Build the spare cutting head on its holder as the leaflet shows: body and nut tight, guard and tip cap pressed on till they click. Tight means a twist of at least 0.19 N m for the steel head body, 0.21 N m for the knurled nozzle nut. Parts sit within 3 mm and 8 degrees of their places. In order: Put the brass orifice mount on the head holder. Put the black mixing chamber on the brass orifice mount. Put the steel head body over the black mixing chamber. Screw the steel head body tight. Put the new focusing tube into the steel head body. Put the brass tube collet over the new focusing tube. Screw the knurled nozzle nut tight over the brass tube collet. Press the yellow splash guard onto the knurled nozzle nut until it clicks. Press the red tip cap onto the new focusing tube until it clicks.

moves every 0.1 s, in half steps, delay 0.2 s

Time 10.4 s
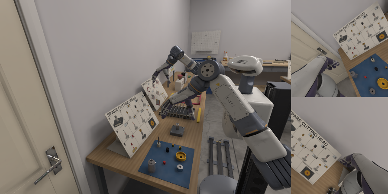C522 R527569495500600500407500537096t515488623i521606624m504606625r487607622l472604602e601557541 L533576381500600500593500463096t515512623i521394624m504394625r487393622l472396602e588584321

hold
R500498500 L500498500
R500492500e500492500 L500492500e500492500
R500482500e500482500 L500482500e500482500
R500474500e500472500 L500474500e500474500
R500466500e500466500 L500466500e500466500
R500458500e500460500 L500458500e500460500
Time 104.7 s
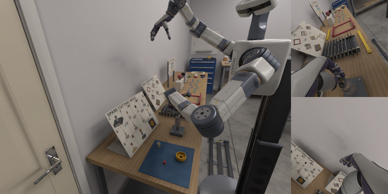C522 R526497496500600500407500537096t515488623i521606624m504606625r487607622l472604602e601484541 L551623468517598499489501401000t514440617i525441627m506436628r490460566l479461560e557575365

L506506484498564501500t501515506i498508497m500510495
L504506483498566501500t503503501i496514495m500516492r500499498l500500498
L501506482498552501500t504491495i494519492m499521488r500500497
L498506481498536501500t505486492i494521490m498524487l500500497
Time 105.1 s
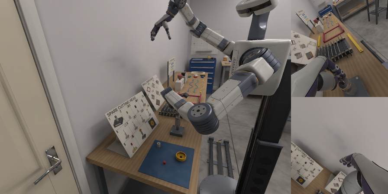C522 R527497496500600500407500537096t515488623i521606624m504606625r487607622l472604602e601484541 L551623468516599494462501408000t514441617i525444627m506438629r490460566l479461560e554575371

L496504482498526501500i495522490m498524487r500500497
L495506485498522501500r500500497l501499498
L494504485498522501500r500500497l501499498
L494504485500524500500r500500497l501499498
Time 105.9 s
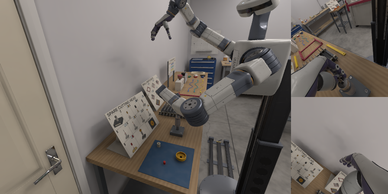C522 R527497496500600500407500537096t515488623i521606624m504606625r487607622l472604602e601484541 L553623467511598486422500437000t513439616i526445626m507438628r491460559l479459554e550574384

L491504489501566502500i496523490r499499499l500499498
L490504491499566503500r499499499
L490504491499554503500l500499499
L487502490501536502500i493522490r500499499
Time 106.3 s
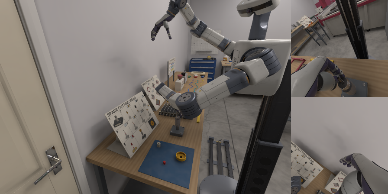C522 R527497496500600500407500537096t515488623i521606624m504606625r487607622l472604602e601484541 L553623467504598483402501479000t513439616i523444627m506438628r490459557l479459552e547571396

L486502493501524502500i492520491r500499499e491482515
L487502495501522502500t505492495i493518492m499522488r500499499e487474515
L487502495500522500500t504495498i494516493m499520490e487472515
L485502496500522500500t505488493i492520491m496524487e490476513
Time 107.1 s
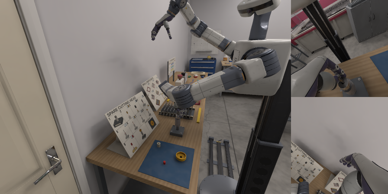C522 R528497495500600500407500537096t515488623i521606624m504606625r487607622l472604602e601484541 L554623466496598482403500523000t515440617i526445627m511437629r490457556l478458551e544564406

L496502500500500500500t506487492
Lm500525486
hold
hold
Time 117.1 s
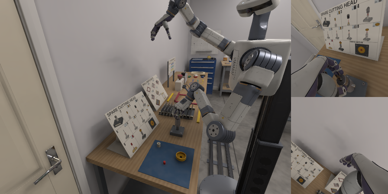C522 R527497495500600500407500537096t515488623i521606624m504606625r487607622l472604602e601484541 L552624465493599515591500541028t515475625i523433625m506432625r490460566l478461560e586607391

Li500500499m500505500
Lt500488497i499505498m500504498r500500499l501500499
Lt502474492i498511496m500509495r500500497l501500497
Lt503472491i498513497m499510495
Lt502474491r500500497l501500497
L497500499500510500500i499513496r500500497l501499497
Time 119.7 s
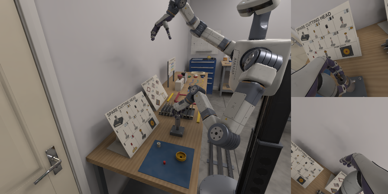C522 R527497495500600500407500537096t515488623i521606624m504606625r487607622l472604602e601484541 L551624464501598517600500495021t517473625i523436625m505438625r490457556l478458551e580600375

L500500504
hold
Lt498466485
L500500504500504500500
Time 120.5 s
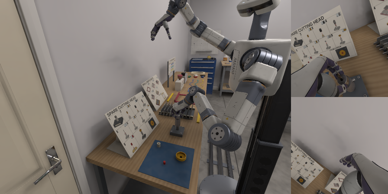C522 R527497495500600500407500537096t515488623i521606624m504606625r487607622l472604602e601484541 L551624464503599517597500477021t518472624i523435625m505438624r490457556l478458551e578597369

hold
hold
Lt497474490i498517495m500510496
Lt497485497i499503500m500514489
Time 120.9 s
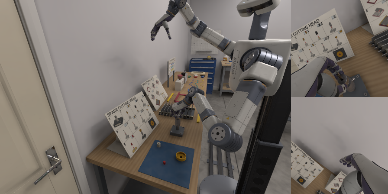C522 R527497495500600500407500537096t515488623i521606624m504606625r487607622l472604602e601484541 L551624464505598517595500470020t518472624i523435626m505439624r490457556l478458551e577596367

L501500506t495505502i498483503m500518476r500501502l500501501
Lt496526502i495470501m500520460r500502506
Lt498534499i494466498m501518455r500503506l501503505
Li495477496m501511468r500501507l500500506
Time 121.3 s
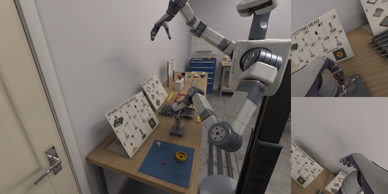C522 R526497495500600500407500537096t515488623i521606624m504606625r487607622l472604602e601484541 L550624465505598517595501470029t516477626i522426628m505441617r490458557l478459551e577596367

Lt501518496i496488496m501499488l501501506
Li498495498m501499496r500499503
Li499498499r500500502l501501503
L497492499499502498500t500489501i500508501
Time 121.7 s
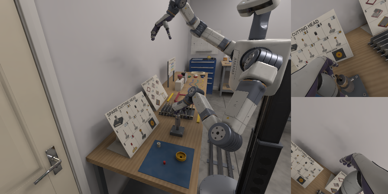C522 R527497495500600500407500537096t515488623i521606624m504606625r487607622l472604602e601484541 L552624465505598517595500469068t515509624i515397625m506457576r490460565l478460558e577596367

L498466496499504498500t500489501i500512500l500500501
L497452484498510501500t500486501
L496466456498522501500t500496500e481456441
L492490436498532501500t500495500i500501499e491436406
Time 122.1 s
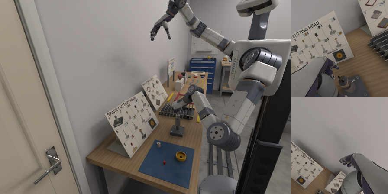C522 R526497495500600500407500537096t515488623i521606624m504606625r487607622l472604602e601484541 L551619464506598517594500467054t515501624i515409627m507456575r490460566l479461560e576595367

L489508430498536501500t500495500i500505500m500500499r500500499
L492520438498536501500t500498500i500501500r499500500
L493526444498534501500t500499500
L494526450498534501500
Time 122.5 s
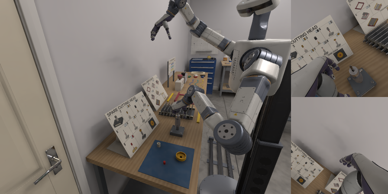C522 R527497495500600500407500537096t515488623i521606624m504606625r487607622l472604602e601484541 L550618452509599513584500446045t515495625i515413625m507456574r490460566l479461560e574583352

L494524452500536500500
L493522453501536502500
L493522453499536503500
L494524452498536501500
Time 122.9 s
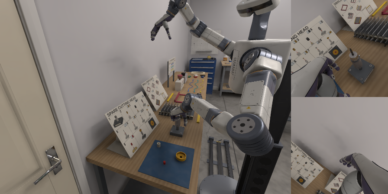C522 R527497495500600500407500537096t515488623i521606624m504606625r487607622l472604602e601484541 L548623441511599510568500426046t515495625i515412625m507456574r490460566l479461560e576570338

L493522453498536501500
L493522453501534502500
L495524454501534502500
L494524452499536503500
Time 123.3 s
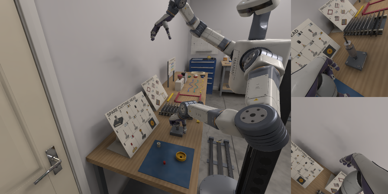C522 R527497495500600500407500537096t515488623i521606624m504606625r487607622l472604602e601484541 L547628431511599506546500411046t515495625i515412625m507456574r490460566l479461560e577559331

L494524450499536503500
L493524449499536503500
L495526448501536502500
L493528444501536502500
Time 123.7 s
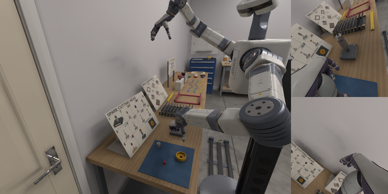C522 R527497495500600500407500537096t515488623i521606624m504606625r487607622l472604602e601484541 L545633420510599502522500403046t515495625i515412625m507456574r490460566l479461560e577553329

L493532440501536502500
L494534441499532503500
L494534452499524503500
L494530467500514500500
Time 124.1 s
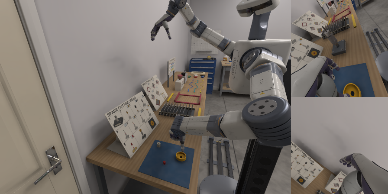C522 R527497495500600500407500537096t515488623i521606624m504606625r487607622l472604602e601484541 L544639408509600500497501400046t515495625i515412625m507456574r490460566l479461560e579552328

hold
L500504496
L500500500
hold
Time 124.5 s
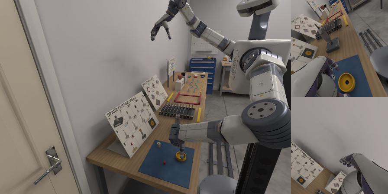C522 R527497495500600500407500537096t515488623i521606624m504606625r487607622l472604602e601484541 L543644402509600500488501401046t515495625i515412625m507456574r490460566l479461560e579554328

L501508502
L502528504
L502542505
L502540505
L501530502
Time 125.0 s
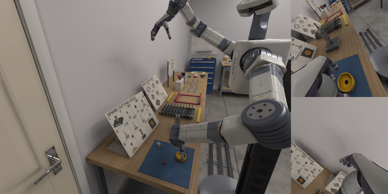C522 R527497495500600500407500537096t515488623i521606624m504606625r487607622l472604602e601484541 L543646402509600499488500401046t515495625i515412625m507456574r490460566l479461560e579555329

L500514500
L500504500
hold
hold
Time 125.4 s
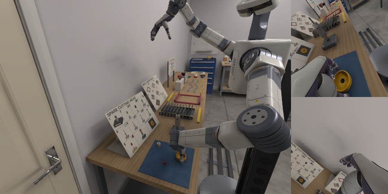C522 R527497495500600500407500537096t515488623i521606624m504606625r487607622l472604602e601484541 L544653403509600499488500401046t515495625i515412625m507456574r490460566l479461560e579560331

Lt500496500i500507500
hold
Lt500496500
Lt500497500i500506500
Lt500497500
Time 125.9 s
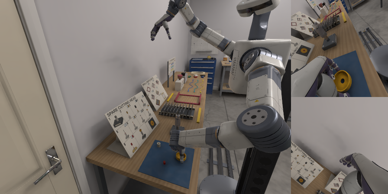C522 R527497495500600500407500537096t515488623i521606624m504606625r487607622l472604602e601484541 L543653403509600499488500401041t515492625i515417625m507456574r490460566l479461560e579560331

Lt500497500i500505500
Lt500501500i500500501
Lt500497500i500504500r500500499
Lt500492499i501508499m500500497r500500497l500500498
Lt500488499i501512498l501500497
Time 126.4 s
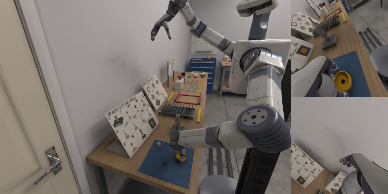C522 R527497495500600500407500537096t515488623i521606624m504606625r487607622l472604602e601484541 L543653403509600499488500401036t515490625i515421626m507456574r490460566l479461560e579560331

L500492500m500500497r500500497
L501472502t501487499i501512498m500500497r500500497l501499497
L501450508m500500497
L502432525m500500497r500500497l501500498
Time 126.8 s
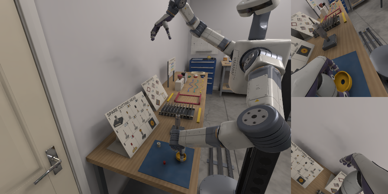C522 R527497495500600500407500537096t515488623i521606624m504606625r487607622l472604602e601484541 L544652403509600499488500401034t515489624i515423625m507456571r490460563l479461557e579559330

L505424546m500500497r500499497l500500498
L509426566e483484505
L509430581m500500497r500499497l500499498
L510436587
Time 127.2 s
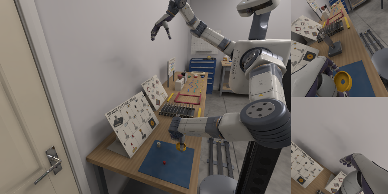C522 R527497495500600500407500537096t515488623i521606624m504606625r487607622l472604602e601484541 L544637410509600499488500401034t515489624i515424625m507456567r490460559l479460554e578554329

L512440591
L512440593m500499498r500499499l500499499
L512440591
L512440591
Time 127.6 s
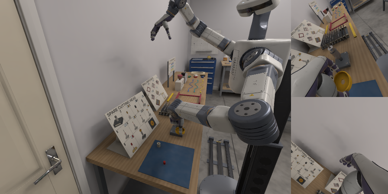C522 R527497495500600500407500537096t515488623i521606624m504606625r487607622l472604602e601484541 L547624429509600499488500401034t515489624i515424625m507456564r490459557l478459552e572556333

L511440589r500499499l500499499
L512442591
L512446591
L512456587
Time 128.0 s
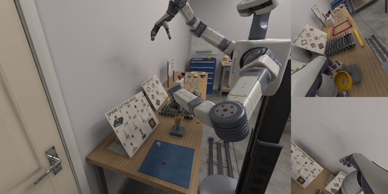C522 R527497495500600500407500537096t515488623i521606624m504606625r487607622l472604602e601484541 L549611448509600499488500401034t515489624i515424625m507455563r490458556l478458551e563562344

L510476572e463510564
L506506543e482510538
L502524519
L502518504
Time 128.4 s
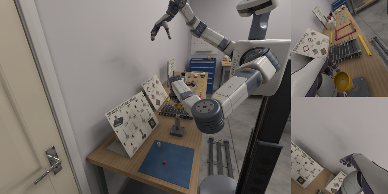C522 R527497495500600500407500537096t515488623i521606624m504606625r487607622l472604602e601484541 L551604465509600499488500401034t515489624i515424625m507455563r490458556l478458551e554566360

L499506498501498502500
hold
L500500500500500500500
L501502502
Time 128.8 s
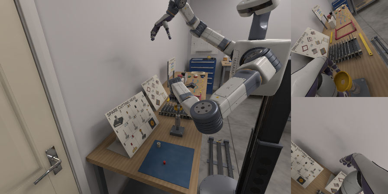C522 R527497495500600500407500537096t515488623i521606624m504606625r487607622l472604602e601484541 L551607466509600499489500401034t515489624i515424625m507455563r490458556l478458551e554567362

L502506504
L502508504
L501510502
L500512500
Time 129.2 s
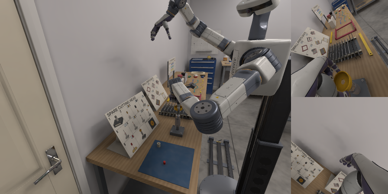C522 R527497495500600500407500537096t515488623i521606624m504606625r487607622l472604602e601484541 L552608466509600499489500401034t515489624i515424625m507455563r490458556l478458551e554568362

L500512500
L498512501
L500512500
L500512500
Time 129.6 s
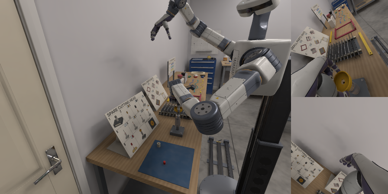C522 R527497495500600500407500537096t515488623i521606624m504606625r487607622l472604602e601484541 L552610466509600499489500401034t515489624i515424625m507455563r490458556l478458551e554569362

L500510500
L500510500
L500512500
L500512500
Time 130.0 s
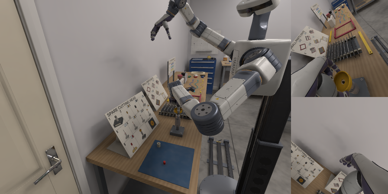C522 R527497495500600500407500537096t515488623i521606624m504606625r487607622l472604602e601484541 L551613466509600499489500401034t515489624i515424625m507455563r490458556l478458551e555570362

L500512500
L501512502
L501512502
L500512500
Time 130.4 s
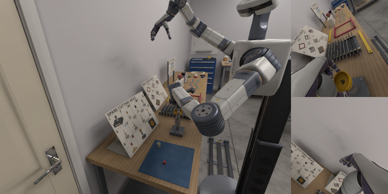C522 R527497495500600500407500537096t515488623i521606624m504606625r487607622l472604602e601484541 L551615466509600499489500401034t515489624i515424625m507455563r490458556l478458551e555571362

L499512498
L500512500
L500510500
L500510500
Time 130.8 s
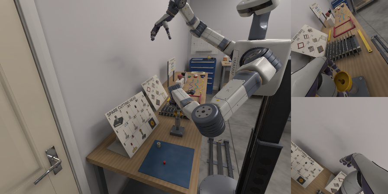C522 R527497495500600500407500537096t515488623i521606624m504606625r487607622l472604602e601484541 L551618466509600499489500401034t515489624i515424625m507455563r490458556l478458551e556572363

L500510500
hold
L500500500
hold
